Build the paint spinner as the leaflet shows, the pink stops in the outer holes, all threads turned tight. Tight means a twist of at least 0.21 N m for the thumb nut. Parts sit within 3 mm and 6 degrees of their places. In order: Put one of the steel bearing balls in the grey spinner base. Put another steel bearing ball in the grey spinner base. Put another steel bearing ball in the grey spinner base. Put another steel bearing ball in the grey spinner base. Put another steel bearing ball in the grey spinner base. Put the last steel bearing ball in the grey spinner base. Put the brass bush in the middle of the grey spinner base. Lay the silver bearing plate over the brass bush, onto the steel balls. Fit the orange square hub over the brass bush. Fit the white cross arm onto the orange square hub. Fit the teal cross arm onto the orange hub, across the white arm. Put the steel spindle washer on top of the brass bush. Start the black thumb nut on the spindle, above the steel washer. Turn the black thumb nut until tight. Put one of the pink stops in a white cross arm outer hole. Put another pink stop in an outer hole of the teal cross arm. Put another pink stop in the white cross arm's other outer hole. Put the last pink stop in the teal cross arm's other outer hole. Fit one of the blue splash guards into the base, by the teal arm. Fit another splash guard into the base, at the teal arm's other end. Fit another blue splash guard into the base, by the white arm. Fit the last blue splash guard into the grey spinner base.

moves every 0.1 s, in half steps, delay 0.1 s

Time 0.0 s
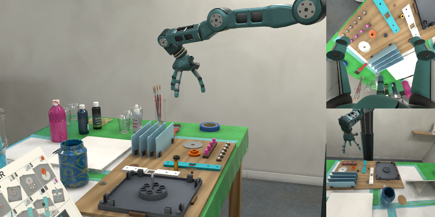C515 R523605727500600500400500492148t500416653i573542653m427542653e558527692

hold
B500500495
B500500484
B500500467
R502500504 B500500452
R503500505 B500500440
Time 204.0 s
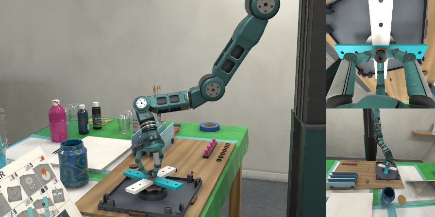C515 R488660630501600501471499596026t500479652i518511652m482510652e546587648

R499500503498614504500m515489492
R499500503499614503500m515489492
R499500503499614503500m515489492
R499500503499604503500m515489492
R498498501499588503500m515489492
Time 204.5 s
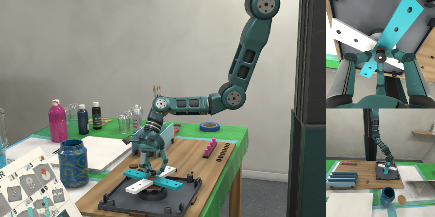C515 R488660630501600500567499574026t500478652i518510652m482511652e564595647

R498498501501562504500m515489492
R498498501501530504500m515489491
Rm515489491
Ri486491493m515489491
R498498501500500500500m515489491
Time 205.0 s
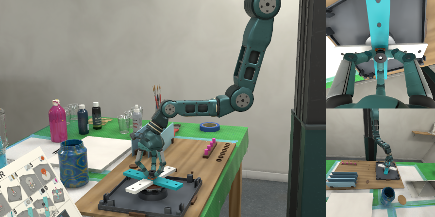C515 R488660630500600500593500536026t500479652i518510652m482511652e569596646

Rm515489491
Rm515489491
Rt500507497i492495496m509493495
Rt500501500i499499500m501499500
R498496501t500499500i501500500m499500500
Rt500498500i501501500m499501500
R500498500500488500500t500498499i502501499m499501499
R500500500500464500500t500497499m499501499
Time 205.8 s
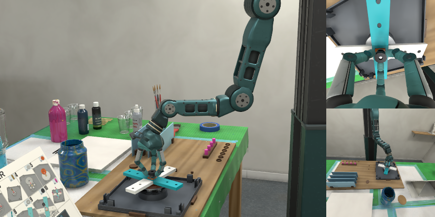C515 R487660630500600500593500537030t500477652i520511652m479512653e569596646

R501500502502438499500t500498500i502501500
R501500502502414499500
R500500500499400498500i502501500m499501500
R497500499497394499500
R497500499498394501500t500499500i501501500
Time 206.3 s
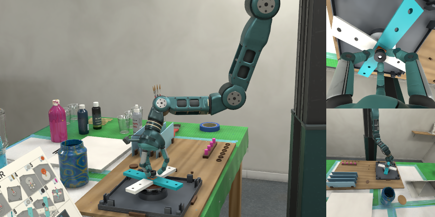C515 R488660631500600500548499588035t500474652i522513652m478513652e563594647

R498500501500394500500
R498500501500394500500
R499500498500394500500
R499500498500394500500
R500498500502396499500
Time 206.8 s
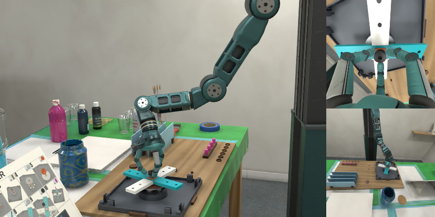C515 R488660631499600500463500593036t500473652i523513652m477513652e546587648

R500498500502396499500
R499500498499394498500
R499500498499394498500
R502498499500396500500
R502498499500396500500
